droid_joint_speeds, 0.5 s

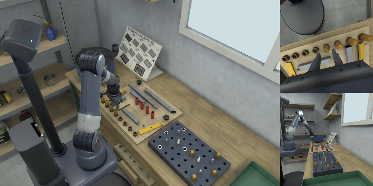R joints -36 32 105 0 43 36, 364 223 91, 0 0 -100, -1 100 0, 38. Torso joints 463. Base. Camera -157 -660 1169, 46 56 -68, 78 -63 1

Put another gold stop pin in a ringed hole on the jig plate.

[0.00, 0.12, 0.02, 0.00, -0.14, 0.00, 0.66, 0.000, 0.000, 0.000, 0.000]
